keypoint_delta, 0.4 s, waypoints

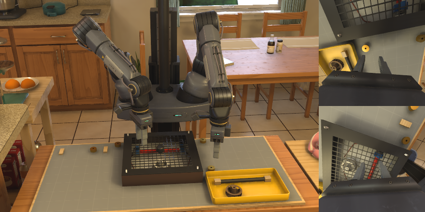R -83 736 1223, 0 100 0, -44 0 90, 40. L 202 756 1158, -1 100 0, 22 0 98, 40. Base. Camera 1592, -1 44 90, 100 2 0

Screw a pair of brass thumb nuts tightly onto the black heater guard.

R384521534527500526473501472 L487512486461499496540499505
